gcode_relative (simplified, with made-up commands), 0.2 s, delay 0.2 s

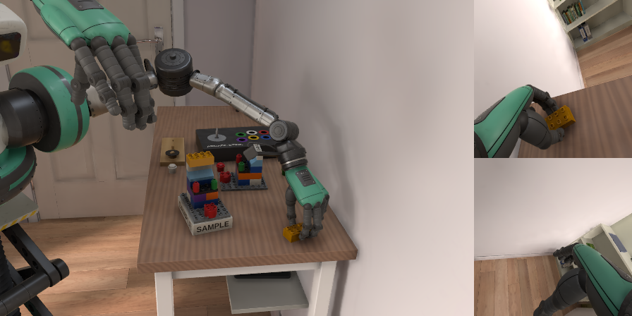R 536 -2 385, 0 0 -100, 100 0 0, 96, tips 15 -12 123, 21 106 124, 4 106 125, -13 107 122, -28 104 102. L 652 395 20, 1 1 -100, -88 47 -1, 29, tips 15 -23 125, 24 -67 126, 6 -67 125, -10 -40 66, -22 -39 60. Base. Camera 905 -316 537, -46 78 -43, 85 53 4

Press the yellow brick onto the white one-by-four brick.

T2 G91 G1 X0.0 Y0.0 Z0.0 A0.0 B0.0 C0.0 S11.2
T2 M100 (thumb) 1.8 -16.4 -6.2
T2 M100 (index) -1.4 7.2 -2.2
T2 M100 (middle) -0.6 7.4 -3.2
T2 M100 (ring) 0.0 0.0 -1.4
T2 M100 (little) 0.5 0.0 -2.0
